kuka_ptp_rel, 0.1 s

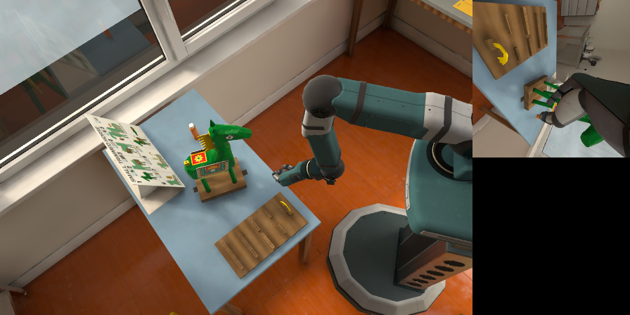R joints -1 75 120 -70 -68, 524 -19 907, 54 -55 -64, 65 75 -10, 10, tips 15 29 124, 15 64 126, 6 44 74. Torso joints 878. Base. Camera 345 527 2108, 26 -41 -88, -95 -29 -14

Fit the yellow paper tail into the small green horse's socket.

PTP_REL {A1 -1.64, A2 1.33, A3 -0.36, A4 -1.67, A5 1.58}
GRIP(9.6)
